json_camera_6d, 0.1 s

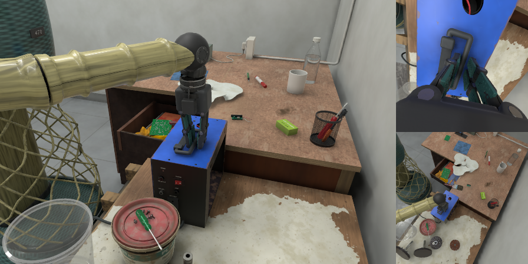R -5 17 794, 5 87 49, 96 9 -26, 19. Camera 639, 2 -86 -50
{"arm": {"position": [-0.005, 0.017, 0.794], "rotation": [0.273, -0.480, 0.834, 0.961, 0.091, -0.262], "gripper": 0.019}}

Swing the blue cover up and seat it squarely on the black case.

{"arm": {"position": [-0.006, 0.009, 0.790], "rotation": [0.274, -0.480, 0.834, 0.960, 0.090, -0.263], "gripper": 0.019}}
